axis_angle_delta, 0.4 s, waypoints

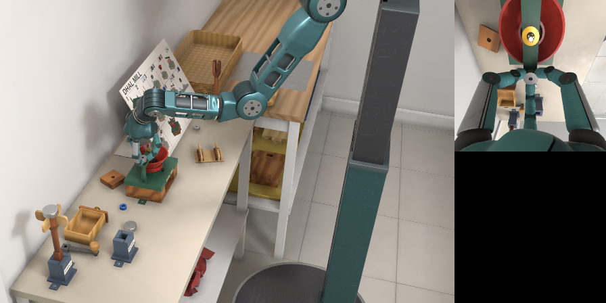R 541 147 161, 1 -3 -100, -87 50 -2, 19, tips 0 -17 152, 16 9 152, -15 9 151. Base. Camera -31 1494 1229, 18 -79 -58, -97 -25 4

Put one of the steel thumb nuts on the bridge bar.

position: 0.1 0.1 -0.2; rotation: 0.01 -0.03 -1.00 47.5; gripper: 0.4; thumb: 0.0 1.4 -0.7; index: -1.8 -1.1 -1.0; middle: 1.6 -0.9 -0.9
base: 0.0 0.0 0.0
